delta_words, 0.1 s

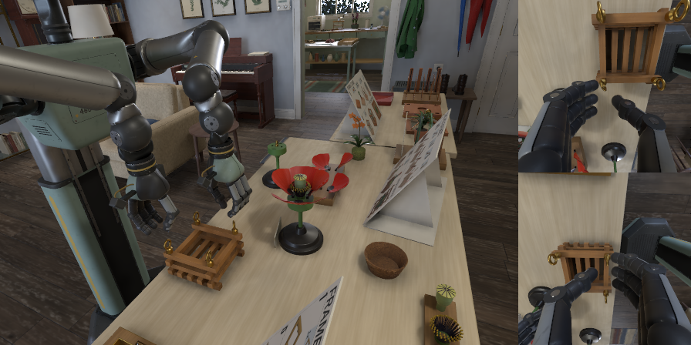R -268 428 567, 1 100 1, -94 0 33, 20, tips 0 -20 145, 23 18 147, 0 18 146, -23 18 147. L -109 436 641, 0 100 1, -86 0 50, 20, tips 0 20 145, 23 -18 147, 0 -18 147, -23 -18 147. Base. Camera 607, -3 48 88, 100 7 0

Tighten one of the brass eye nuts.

R down 29 away 10 ccw 10 open 1t500501500i500500500m500500500r500500500 L down 21 near 1 ccw 15 open 1t500500500i500500500m500499501r500500500 B500500500
